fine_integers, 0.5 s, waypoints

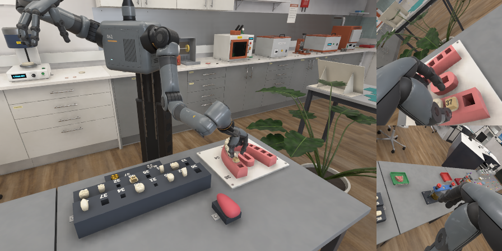R 535 67 512, 0 0 -100, 100 0 0, 96, tips 17 -13 122, 29 106 123, 6 107 125, -18 107 121. L 258 643 89, -1 1 -100, 88 -47 -1, 19, tips 17 -22 123, 26 -70 125, 6 -43 72, -13 -42 62. Base. Camera 1012 770 571, -82 -37 -44, -42 91 1
53529,6741,51246,22214,22213,-10,9600,1685,-1270,12194,2906,10596,12349,560,10700,12461,-1797,10679,12108,25814,64298,8887,-26889,-16068,82,1858,1691,-2159,12346,2561,-7013,12528,560,-4321,7170,-1331,-4156,6243,0,0,0

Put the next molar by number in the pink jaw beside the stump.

53528,6718,51246,22213,22211,-2,9600,1682,-1267,12195,2905,10594,12350,560,10697,12462,-1797,10676,12109,31979,58633,13249,-28676,-12513,73,2234,1700,-1939,12346,2563,-7333,12529,560,-4362,7366,-1338,-4096,6565,11,1,-2
